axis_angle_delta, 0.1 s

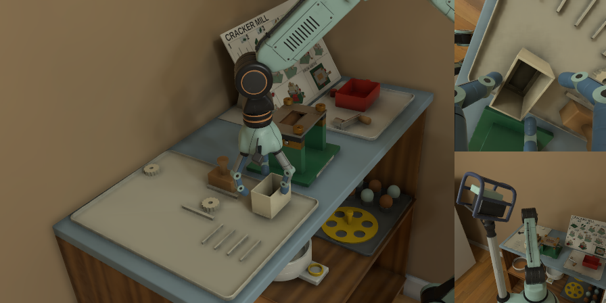R 504 125 68, -4 0 -100, 93 -36 -4, 79, tips 0 -48 147, 41 24 147, -41 24 147. Base. Camera 303 1030 713, 25 -82 -52, -97 -24 -9

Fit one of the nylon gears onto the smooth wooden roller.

position: 0.4 0.1 1.6; rotation: 0.00 -0.01 1.00 2.3; gripper: 8.0; thumb: 0.0 0.0 -0.1; index: 0.0 0.1 0.0; middle: 0.0 0.0 0.0
base: 0.0 0.0 0.0
